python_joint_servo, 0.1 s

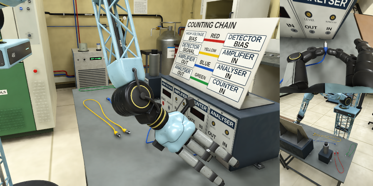R joints 30 63 -19 97 -56 -45 117, 750 -484 56, 75 -6 -66, 3 -99 12, 6, tips 0 -17 159, 30 95 176, 0 11 161, -30 95 176. Torso joints 656. Camera 442 -917 418, 24 91 -33, 97 -26 0
arm.servo_j([0.526, 1.101, -0.325, 1.691, -0.983, -0.790, 2.044])
arm.gripper.move(0.006)
arm.move_thumb(0.000, -0.017, 0.159)
arm.move_index(0.030, 0.095, 0.176)
arm.move_middle(0.000, 0.011, 0.161)
arm.move_ring(-0.030, 0.095, 0.176)
torso.move(0.656)

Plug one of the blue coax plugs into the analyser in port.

arm.servo_j([0.528, 1.117, -0.320, 1.653, -0.987, -0.772, 2.058])
arm.gripper.move(0.000)
arm.move_thumb(0.000, -0.009, 0.154)
arm.move_middle(0.000, -0.001, 0.153)
arm.move_ring(-0.030, 0.094, 0.176)
